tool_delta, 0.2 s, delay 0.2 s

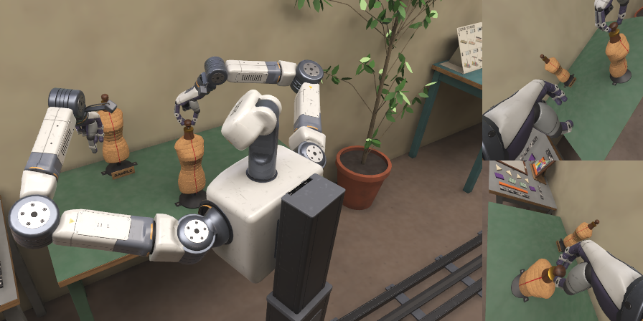R -181 741 1248, 0 100 0, -98 0 20, 21, tips 15 29 124, 24 64 125, 7 64 125, -10 43 56, -22 42 50. L -430 686 1019, 0 100 0, 10 0 -100, 41, tips 15 -19 124, 24 -75 126, 7 -75 125, -10 -41 66, -21 -39 60. Base. Camera 1889, 1 59 81, 100 -1 0

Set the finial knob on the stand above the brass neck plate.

R500501501500500592485t501510497i498495499m500495499r500500500l501499500 L500500500t500500500i500500500r500500500l500500500 B500500500
